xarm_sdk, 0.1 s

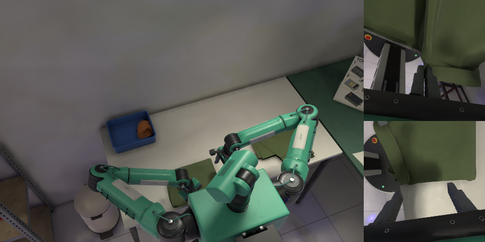R 382 -117 120, -7 24 -97, 100 7 -5, 82. L 295 50 55, -22 -32 -92, 39 -89 21, 4. Base. Camera -327 345 1650, 56 -20 -80, -34 -94 -1
right.set_servo_cartesian([381.5, -117.0, 120.3, -177.0, -14.3, 93.1])
right.set_gripper_position(635)
left.set_servo_cartesian([294.9, 49.6, 55.3, 166.9, 18.8, 19.5])
left.set_gripper_position(27)
base.move(0.0, 0.0, 0.0)

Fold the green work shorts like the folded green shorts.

right.set_servo_cartesian([381.5, -117.1, 120.3, -177.0, -14.3, 93.1])
left.set_servo_cartesian([301.3, 47.9, 76.7, 167.0, 18.8, 21.0])
left.set_gripper_position(0)
base.move(0.0, -0.3, 0.0)
